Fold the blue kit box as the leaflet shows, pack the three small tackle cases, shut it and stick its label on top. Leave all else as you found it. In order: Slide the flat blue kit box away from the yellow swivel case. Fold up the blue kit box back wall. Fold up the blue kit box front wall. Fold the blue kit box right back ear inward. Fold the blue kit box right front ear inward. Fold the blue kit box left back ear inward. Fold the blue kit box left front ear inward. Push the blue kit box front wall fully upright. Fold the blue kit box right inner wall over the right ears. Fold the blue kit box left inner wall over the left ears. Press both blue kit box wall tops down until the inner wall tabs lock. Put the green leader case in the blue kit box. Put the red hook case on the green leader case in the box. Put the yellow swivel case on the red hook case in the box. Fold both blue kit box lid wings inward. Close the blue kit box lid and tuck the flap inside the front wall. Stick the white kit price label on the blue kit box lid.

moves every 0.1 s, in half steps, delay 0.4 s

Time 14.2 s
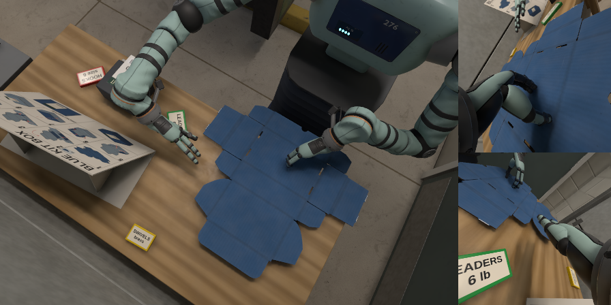C572 R470702321511599489572485432025t547587563i522620581m504629586e478669404 L560712313492599489592511537058t512496604i518426605m503426605e650704324

L504520498471500518500t501500500
R507500492498500499500 L502518497472500516500
R536504470490494489500 L499518495476502513500t501501500
R570508446485486479500 L500518493481502512500
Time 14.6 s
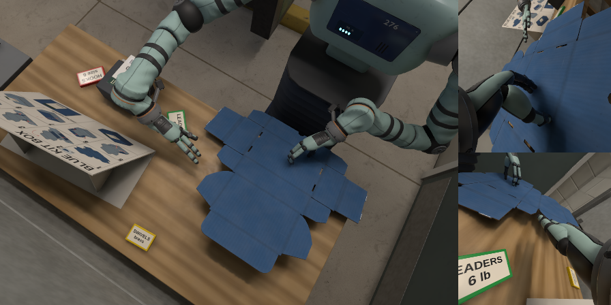C572 R470702322511599489572484432025t547587563i522620581m504629586e478669404 L560712314475589463588537530058t512496604i518425605m503425605e662703327

R583510435482482475500 L498516492490500508500
R587508433479482476500
R590506435483482478500 L496514488t502502500
R593504437487482478500
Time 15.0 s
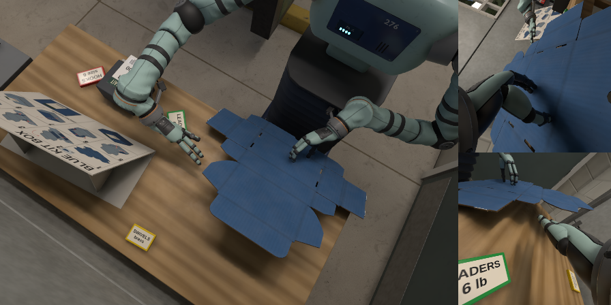C572 R476702318517597485573477436025t547587563i522620581m504629586e480673400 L561712315465576446583552521058t512496604i518425605m503425606e668703330

R596502436489482479500 Lm501501500
R589504441490484482500 L496514488501500498500
R553504462494490490500 L494512487510500492500t503503501
R515506483 L493510484520500486500e483498478
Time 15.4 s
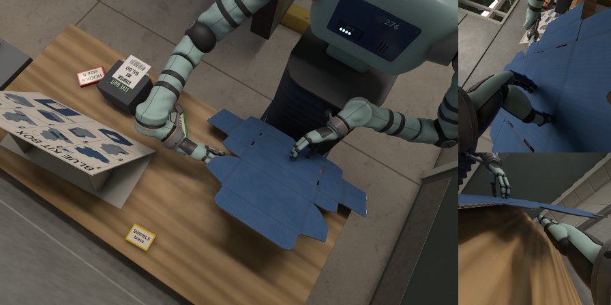C572 R494704305534591477575458449025t547587563i522620581m504629586e487678390 L561712315463574444581555519057t512495604i518425605m503425606e668703331

R495510492 L493510484526500483500m501502501
R492512493 L492512486530500481500t502504500
R494514494t501500499 L492512486531500479500m501502502
R498514496t502500498 L494514487532500477500m501502502
